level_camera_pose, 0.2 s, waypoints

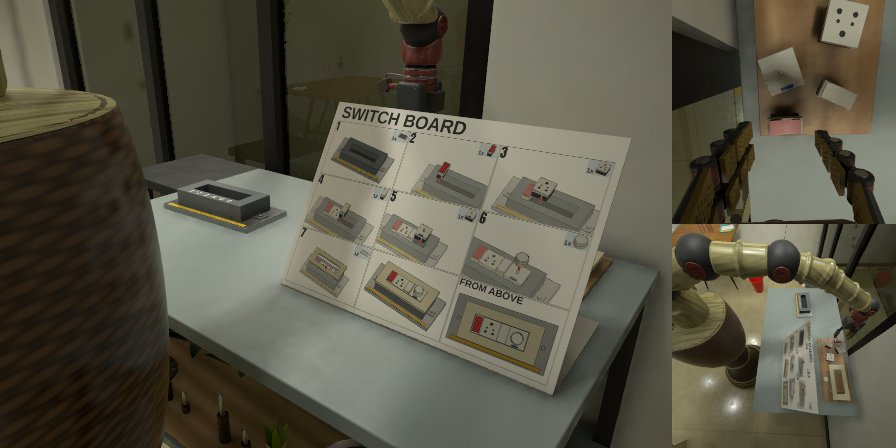R 156 301 1024, -1 100 -1, -62 -2 -79, 66. Base. Camera 399, 0 37 93, 100 0 0
R539575506499600499438498421066 B500500500

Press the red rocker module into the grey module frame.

R539576506500600499439499421066
